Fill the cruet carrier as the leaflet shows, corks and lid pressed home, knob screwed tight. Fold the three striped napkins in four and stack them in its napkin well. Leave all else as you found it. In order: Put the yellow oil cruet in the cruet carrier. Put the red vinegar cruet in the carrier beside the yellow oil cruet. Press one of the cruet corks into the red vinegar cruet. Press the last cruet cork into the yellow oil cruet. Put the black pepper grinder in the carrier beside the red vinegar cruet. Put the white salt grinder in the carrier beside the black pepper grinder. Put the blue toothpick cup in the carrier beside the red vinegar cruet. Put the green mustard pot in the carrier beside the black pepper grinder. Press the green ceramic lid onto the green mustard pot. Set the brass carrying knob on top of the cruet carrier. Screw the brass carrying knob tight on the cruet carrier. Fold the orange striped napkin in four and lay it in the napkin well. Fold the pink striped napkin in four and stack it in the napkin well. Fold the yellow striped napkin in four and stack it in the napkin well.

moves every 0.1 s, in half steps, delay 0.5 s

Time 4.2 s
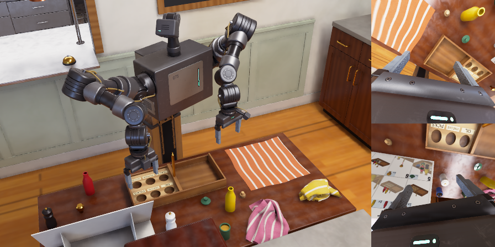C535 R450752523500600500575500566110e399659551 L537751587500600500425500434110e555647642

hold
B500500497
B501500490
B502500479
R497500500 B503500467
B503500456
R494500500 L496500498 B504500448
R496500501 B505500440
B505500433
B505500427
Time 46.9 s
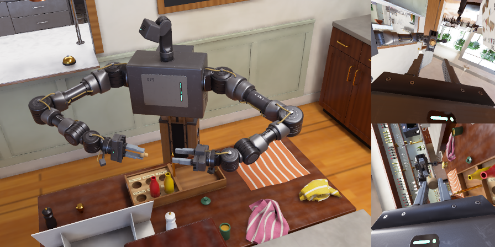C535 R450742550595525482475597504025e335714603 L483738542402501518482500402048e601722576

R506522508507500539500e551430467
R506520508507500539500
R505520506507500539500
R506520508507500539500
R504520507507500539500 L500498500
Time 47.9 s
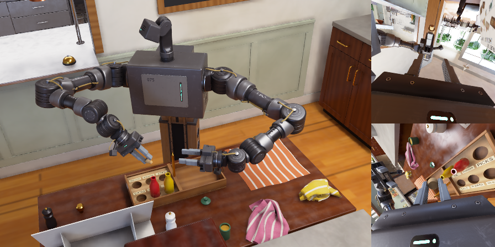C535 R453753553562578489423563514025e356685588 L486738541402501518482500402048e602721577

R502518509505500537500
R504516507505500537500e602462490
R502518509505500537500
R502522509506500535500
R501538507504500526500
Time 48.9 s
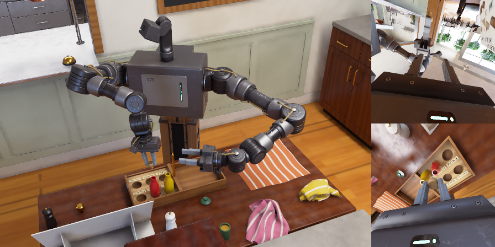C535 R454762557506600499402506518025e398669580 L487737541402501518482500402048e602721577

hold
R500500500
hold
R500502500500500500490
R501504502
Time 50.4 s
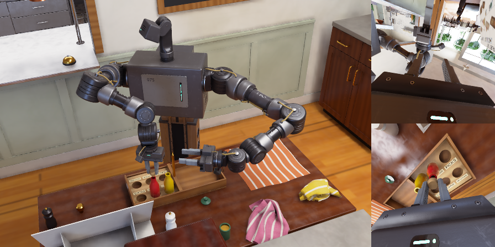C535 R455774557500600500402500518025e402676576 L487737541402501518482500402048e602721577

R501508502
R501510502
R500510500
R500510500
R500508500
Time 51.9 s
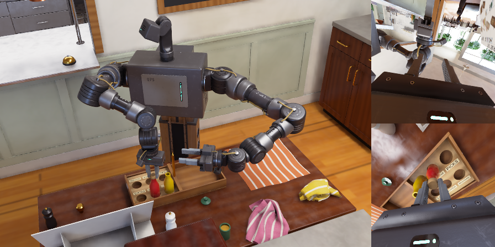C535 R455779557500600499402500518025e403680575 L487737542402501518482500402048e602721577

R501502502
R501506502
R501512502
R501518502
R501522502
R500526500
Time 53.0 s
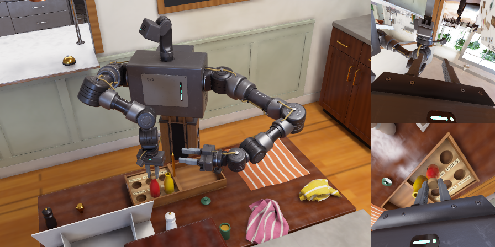C535 R455779557500600499402500518025e403681575 L487737542402501518482500402048e602721577

R501530502
hold
R501530502
hold
hold
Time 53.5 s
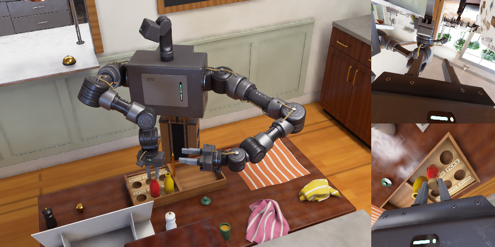C535 R455780557500600499402500518025e403681575 L486737542402501518482500402048e602721577

hold
R500508500
R500514500
R500516500
hold
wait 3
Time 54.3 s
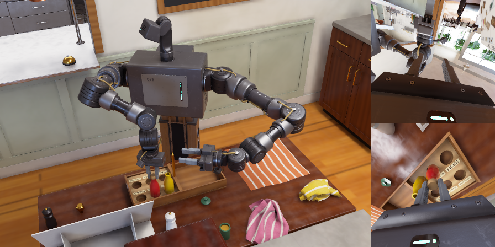C535 R455780557500600499402500518025e403681575 L487737542402501518482500402048e602721577

R501508502
R501502502
hold
hold
hold
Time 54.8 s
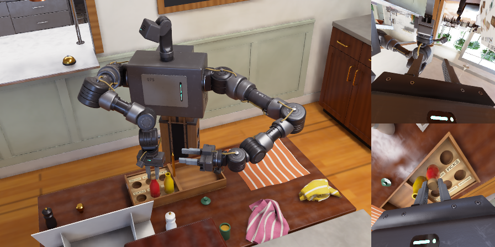C535 R455780557500600499402500518025e403681575 L487737542402501518482500402048e602721577

R500502503500500500519
hold
hold
hold
hold
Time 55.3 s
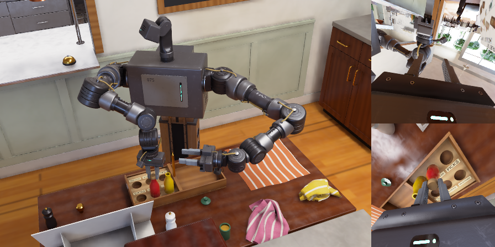C535 R455780557500600499402500518025e403681575 L487737541402501518482500402048e602721577

hold
R500486500500500500496
R499472498
R495450497
R484442493
R463450481
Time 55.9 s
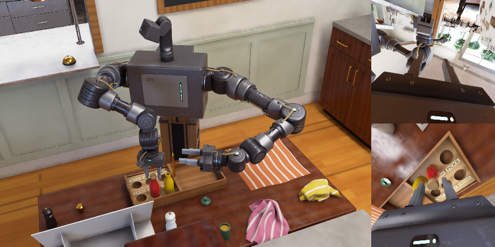C535 R455780557500600499402500518044e403682575 L487737541402501518482500402048e602721577

R443470470
R423490458
R415500452
R409506451e444500508
R412506452e448500510
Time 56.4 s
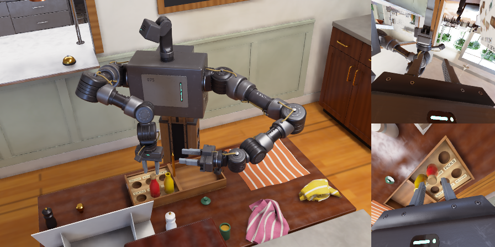C535 R452770556500600499402500518040e400675577 L487737542402501518482500402048e602721577

R412506452500500500500e452504509
R410506450e457508508
R413512450
R413520450
R419532451
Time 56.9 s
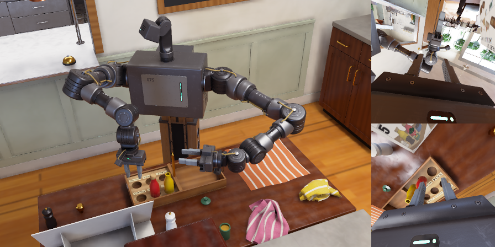C535 R432769545500600500402500518040e387674579 L486737541402501518482500402048e602721577

R423540450
R425544448500500500500e482552489
R425546448e484560487
R430550455e490566485
R439556460e498562486
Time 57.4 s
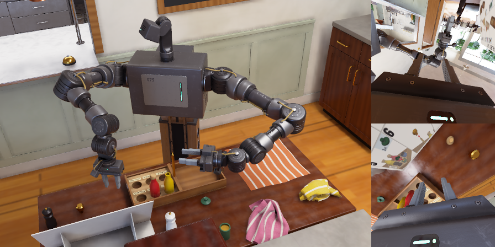C535 R411773534500600500402500518040e378678580 L486737541402501518482500402048e602721577

R458566472e504564486
R477574483e505568488
R492564494e504558492
R497544497
R497522500
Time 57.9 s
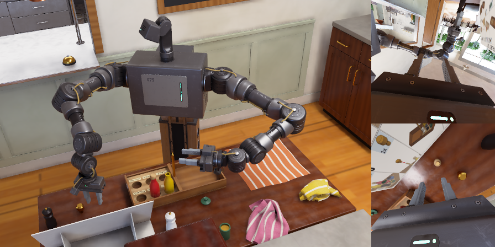C535 R394785522501600501402500518040e375692577 L486737541402501518482500402048e602721577

hold
hold
hold
hold
R500506500
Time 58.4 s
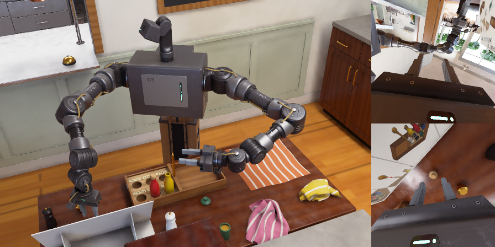C535 R391798520500600500402500518040e376703575 L486737541402501518482500402048e602721577

R500514500
R501526502
R500534500
R500540500
R500540500
R500532500
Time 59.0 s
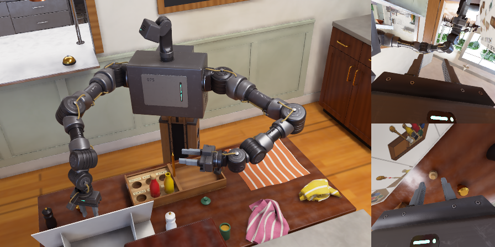C535 R391798520500600500402500518040e376704575 L487737541402501518482500402048e602721577

R500522500
R500510500
hold
hold
hold
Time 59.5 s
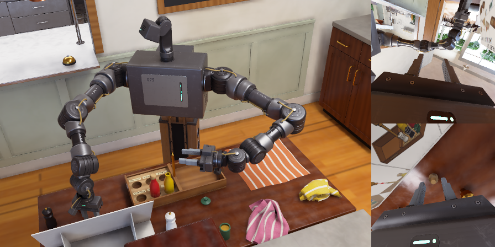C535 R391807520500600500402500518040e378710575 L486737541402501518482500402048e602721577

R500500500500500500497
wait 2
R501500502500500500497
hold
R500498500500500500497
hold
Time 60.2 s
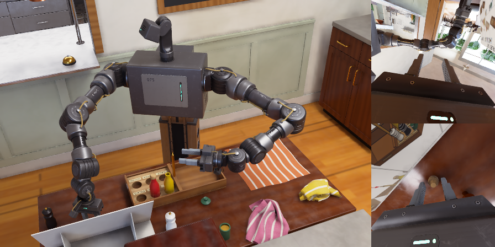C535 R391809520500600500402500518040e378711574 L487737541402501518482500402048e602721577

R500500500500500500497
hold
R498500501500500500497
hold
R500500500500500500497
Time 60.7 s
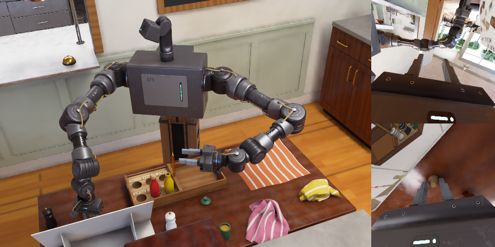C535 R391809520500600500402500518031e378711574 L487737541402501518482500402048e602721577

hold
R500500500500500500497
hold
R500500500500500500497
hold
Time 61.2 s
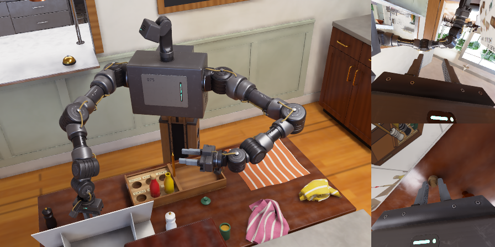C535 R391808520500600500402500518022e378711575 L487737541402501518482500402048e602721577

R500500500500500500497
hold
R500500500500500500497
hold
R500500500500500500497
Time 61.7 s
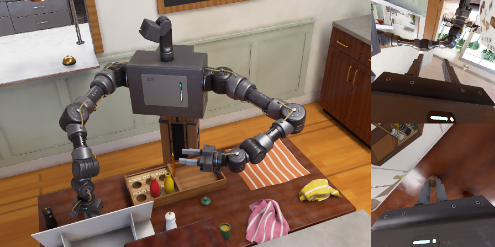C535 R391808520500600500402500518016e378711574 L487737541402501518482500402048e602721577

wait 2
R500488503 L498500501
R498472504 L496500501
R497444505 L490500503
R496422508 L485498504
R499408511500500497500 L483498504
R504410515499500493500 L484498503
R513424518498500486500 L483500501
R524440519498500476500 L481500503
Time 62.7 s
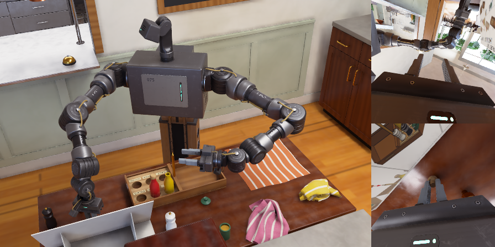C535 R391805520500600500402500518014e376707575 L486738541402501518482500402048e602721576

R534454521496500467500 L481500503
R541460523495500463500 L481500503
R543460526493500461500 L483500504
R545460525495500460500 L483500504
R543460523495500460500 L484500503
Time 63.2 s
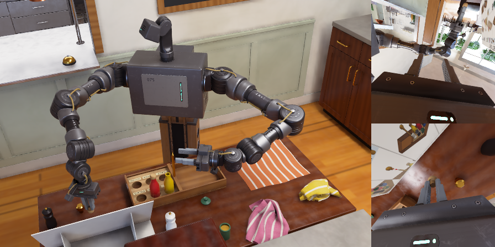C535 R393786524506600499402506518014e367695580 L482737542402501518482500402048e600722574

R542462525495500460500e438518542 L484500503
R542460525493500458500 L484500503
R542458525493500458500 L483500504
R543458526492500460500 L481498503
R542458528493500461500 L481500503
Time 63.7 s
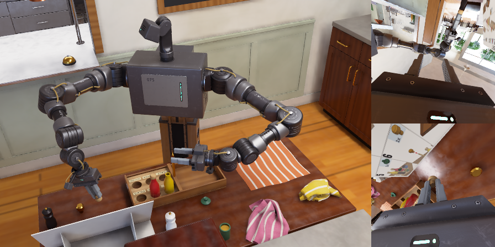C535 R402776529536593494408536517014e350696590 L478737543402501518482500402048e597723572

R540458526495500460500 L484500503
R542456525495500460500 L483500504
R540456526495500460500 L484498503
R540456526493500461500 L481500503500500503500
R538456526492500460500 L484500503
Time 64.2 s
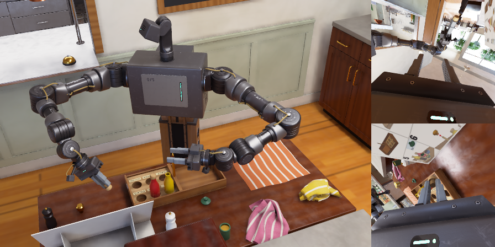C535 R413766535564576488425565514014e338703600 L474737544402501518482500402048e595723570

R539454524492500460500 L484500503
R538454526493500458500 L484498503
R538454526495498460500 L483500504
R536454527495500460500 L481500503
R538454526493500461500 L483500501
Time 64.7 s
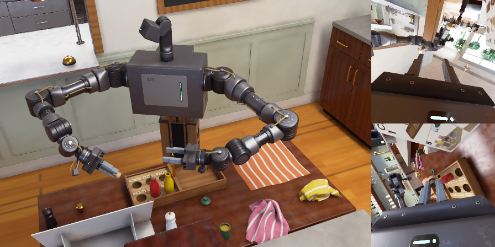C535 R422755541584551485450586510014e330714608 L470737544402500518482500402048e592725568

R541458523493500464500e504544507 L483500501
R547464518493500467500e513538494 L484500503
R559474508496500477500e523536481 L484500503
R570484499498500486500e534532466 L487500503
R563492494e534520463 L488500502
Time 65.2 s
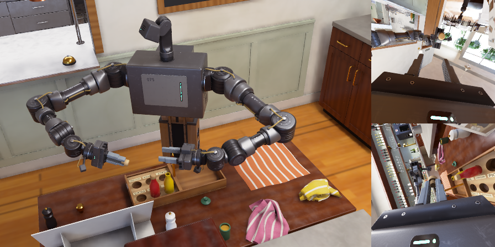C535 R431744547596521483480598504014e328726614 L466737545402500518482500402048e589725566

R547498494e527508470 L493500501
R523500496
hold
hold
hold
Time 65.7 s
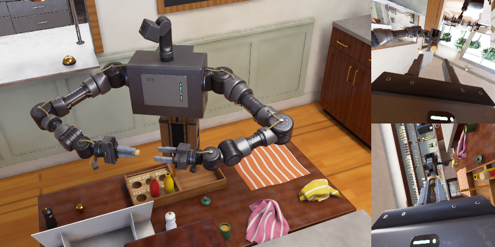C535 R445738549598500483500600500014e333733609 L462737546402500518482500402048e587726565

hold
L494500502500500500497
L487500503
L473500505500500500497
L464500504
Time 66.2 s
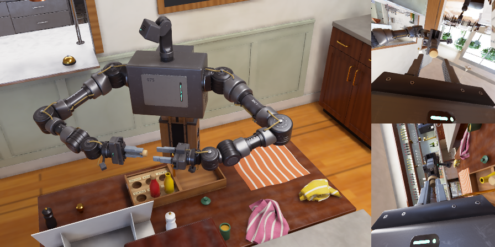C535 R449737548598500482500600500014e335733607 L461737546402500518482500402048e587726564

L458500507e468502480
L460500505e468498480
L467500504
L479500503
hold
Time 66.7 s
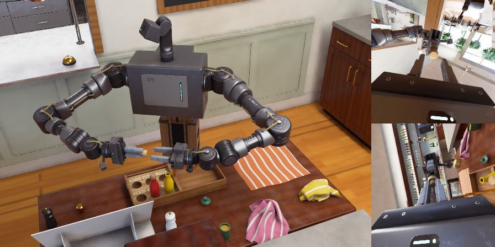C535 R449738548598500482500600500014e335733607 L457737547402500518482500402042e583727563

L498498501
hold
hold
hold
L500500500500500500493
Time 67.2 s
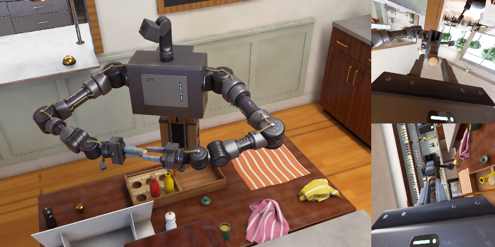C535 R449738548598500482500600500014e335733607 L450737547402500518482500402042e578727559

hold
L500500500
L500500500500500500493
hold
L500500500500500500493
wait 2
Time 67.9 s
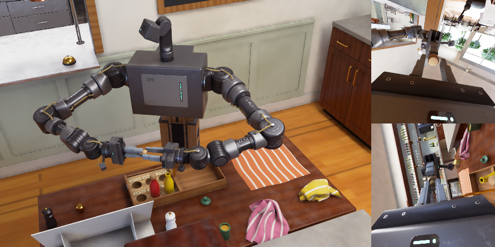C535 R449738548598500482500600500014e335733607 L450737548402500518482500402035e578727560

hold
L500500500500500500493
L498500501500500500504
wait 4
R501500502500500500534
hold
hold
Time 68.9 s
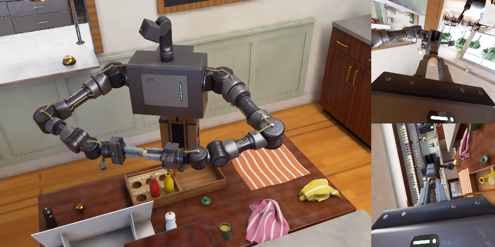C535 R449738548598500482500600500014e335733607 L450737548402500518482500402026e578727559

hold
L500498500
hold
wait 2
R488500502500500500522 L503500500
R473500505 L507500499
